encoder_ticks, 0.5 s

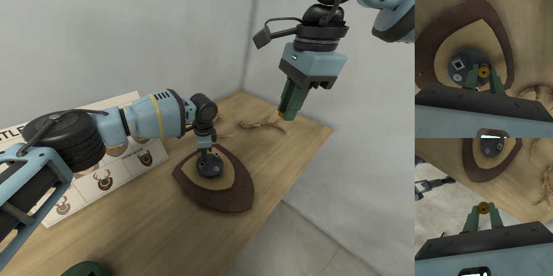R joints 147 36 -99 97 -60 98 -29, 457 -176 1194, 0 0 -100, 100 -1 0, 23. L joints 110 7 -95 68 90 -84 156, 562 13 932, 1 0 -100, 100 10 1, 25. Torso joints 448. Base. Head 0 42. Camera 173 0 1368, 74 0 -67, 0 -100 0
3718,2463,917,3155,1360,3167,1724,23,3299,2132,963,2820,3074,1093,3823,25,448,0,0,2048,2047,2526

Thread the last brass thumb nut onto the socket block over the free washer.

3718,2463,917,3154,1360,3167,1723,14,3294,2132,963,2818,3070,1096,3788,14,448,0,0,2048,2048,2526
